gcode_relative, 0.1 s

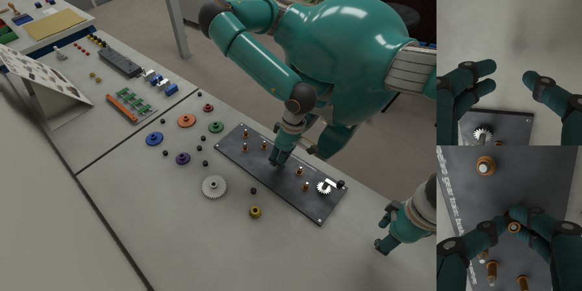R 404 115 43, 10 1 -99, 99 12 10, 2, tips 0 -9 146, 12 8 147, -12 11 147. L 401 413 71, -6 0 -100, 99 11 -6, 27, tips 0 23 146, 12 -21 147, -12 -22 147. Base. Camera 747 326 639, -32 -52 -79, -77 62 -10

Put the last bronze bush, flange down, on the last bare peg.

T1 G91 G1 X-0.1 Y-0.1 Z-2.3 A0.0 B0.0 C0.0 S0.5
T2 G91 G1 X0.0 Y0.0 Z0.0 A0.0 B0.0 C0.0 S27.9
